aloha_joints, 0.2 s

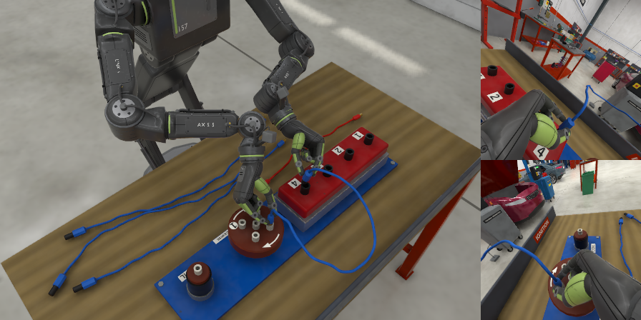R joints 70 31 -80 83 24 -89 163, 661 -230 144, 72 14 -67, 1 -98 -19, 4, tips 15 34 124, 16 60 126, 7 45 63, -10 43 56, -22 42 51. L joints 55 5 -67 81 -8 -69 147, 645 -75 177, 65 -63 -44, -66 -75 9, 6, tips 15 -28 124, 16 -56 126, 7 -44 69, -10 -41 61, -22 -40 55. Torso joints 440. Base. Camera 1037 -662 1004, -49 44 -76, 67 75 0
[0.959, 0.092, -1.177, 1.411, -0.136, -1.204, 2.558, 0.07, 0.015, -0.028, 0.124, 0.016, -0.056, 0.126, 0.007, -0.044, 0.069, -0.010, -0.041, 0.061, -0.022, -0.040, 0.055, 1.225, 0.542, -1.398, 1.450, 0.419, -1.545, 2.841, 0.04, 0.015, 0.034, 0.124, 0.016, 0.060, 0.126, 0.007, 0.045, 0.063, -0.010, 0.043, 0.056, -0.022, 0.042, 0.051, 0.440, 0.000, 0.000, 0.000]

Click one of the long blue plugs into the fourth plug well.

[0.959, 0.093, -1.177, 1.411, -0.137, -1.204, 2.558, 0.00, 0.017, -0.037, 0.122, 0.017, -0.046, 0.122, 0.007, -0.044, 0.068, -0.010, -0.042, 0.061, -0.021, -0.040, 0.055, 1.226, 0.539, -1.398, 1.449, 0.420, -1.546, 2.841, 0.00, 0.015, 0.047, 0.119, 0.018, 0.044, 0.120, 0.007, 0.045, 0.063, -0.010, 0.044, 0.055, -0.021, 0.042, 0.051, 0.440, 0.000, 0.000, 0.000]
